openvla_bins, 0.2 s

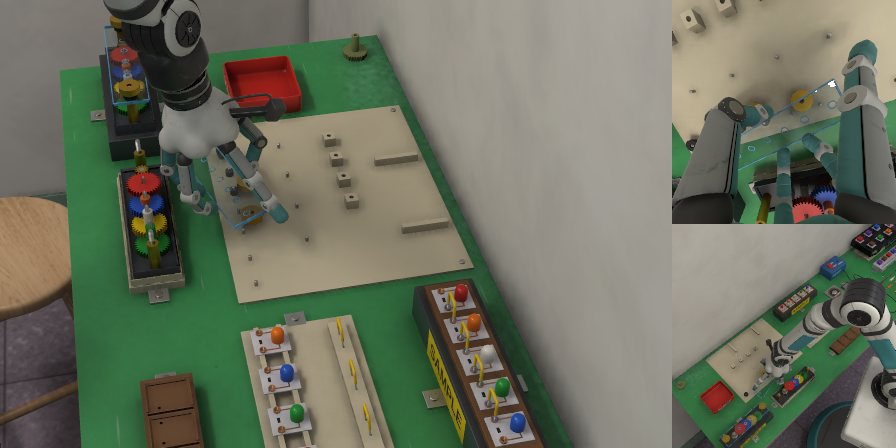R -143 -47 1365, 20 70 69, -86 47 -22, 50, tips 0 -34 147, 102 -33 138, 19 27 146, -20 27 146, -101 -33 138. Base. Camera 904, 1 -75 -66

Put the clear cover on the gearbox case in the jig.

128 125 125 127 126 130 57 128 128 128 128 128 128 128 128 128 128 128 128 128 128 128 128 128 128
